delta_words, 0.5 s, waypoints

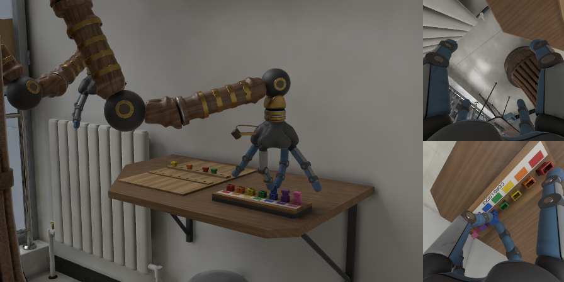R 176 359 1399, 0 100 1, 63 -1 77, 11, tips 0 -15 179, 135 0 166, 0 16 179, -137 0 165. L -455 257 1986, 0 100 0, 88 0 -48, 195, tips 0 110 179, 110 0 179, 0 -110 179, -110 0 179. Camera 432, 0 17 99, 100 0 0

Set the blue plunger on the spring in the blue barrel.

R down 6 away 1 tipaway 0 close 11t500502499i505500496m500495497r500500500 L right 0
